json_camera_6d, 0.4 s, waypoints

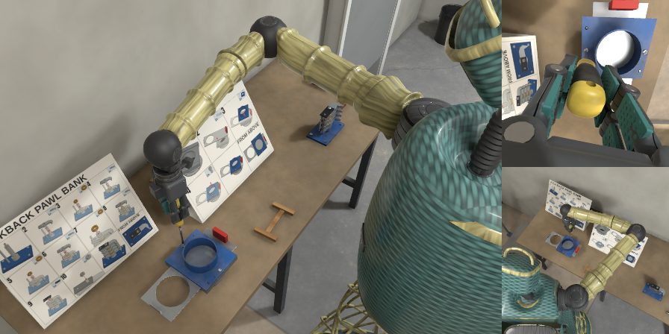R -202 115 1164, 0 68 74, 63 57 -53, 31. Base. Camera 2028, 0 -68 -74
{"arm": {"position": [-0.202, 0.115, 1.164], "rotation": [0.780, -0.460, 0.425, 0.626, 0.574, -0.527], "gripper": 0.031}, "base": [0.000, 0.000, 0.000]}

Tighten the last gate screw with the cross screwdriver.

{"arm": {"position": [-0.201, 0.116, 1.162], "rotation": [0.062, -0.734, 0.676, 0.998, 0.047, -0.040], "gripper": 0.010}, "base": [0.000, 0.000, 0.000]}
